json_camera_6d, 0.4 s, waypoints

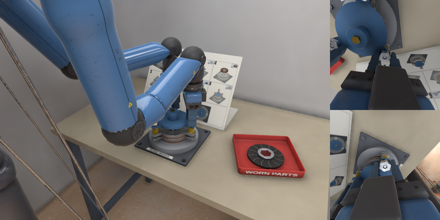R 92 35 839, 4 85 52, 5 52 -85, 34. L 31 -23 939, 5 85 52, -53 -42 74, 33. Base. Camera 586, -4 -85 -52
{"right": {"position": [0.092, 0.035, 0.839], "rotation": [0.998, -0.058, 0.028, 0.054, 0.516, -0.855], "gripper": 0.034}, "left": {"position": [0.031, -0.023, 0.939], "rotation": [-0.846, 0.308, -0.435, -0.531, -0.418, 0.737], "gripper": 0.033}, "base": [0.000, 0.000, 0.000]}

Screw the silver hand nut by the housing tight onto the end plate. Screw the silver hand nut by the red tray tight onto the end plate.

{"right": {"position": [0.095, 0.034, 0.840], "rotation": [0.999, -0.040, -0.016, 0.008, 0.522, -0.853], "gripper": 0.045}, "left": {"position": [0.032, -0.023, 0.940], "rotation": [-0.867, 0.291, -0.404, -0.496, -0.430, 0.754], "gripper": 0.045}, "base": [0.000, 0.000, 0.000]}
